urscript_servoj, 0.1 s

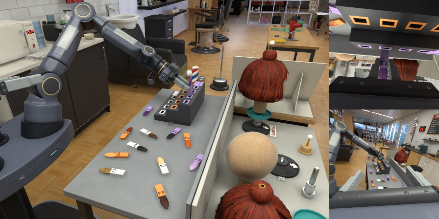R joints 40 -13 26 126 76 79 47, 342 -87 358, 29 95 -7, 93 -27 24, 110. L joints 71 29 46 97 26 6 -74, 571 479 145, 85 0 -53, 0 100 0, 21. Torso joints 467. Base. Camera 836 -460 559, -32 82 -48, 93 36 -2
servoj([0.6919, -0.2198, 0.4608, 2.2014, 1.3224, 1.3713, 0.8283]) # right
rq_move(0) # right
servoj([1.2315, 0.5050, 0.8100, 1.6976, 0.4473, 0.1046, -1.2983]) # left
rq_move(207) # left
set_torso([0.467])
set_base([0.000, 0.000, 0.0000])

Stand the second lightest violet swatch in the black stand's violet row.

servoj([1.2510, 0.5415, 0.8324, 1.7042, 0.4346, 0.0779, -1.3180]) # left
rq_move(255) # left
set_base([0.000, 0.000, 0.0001])
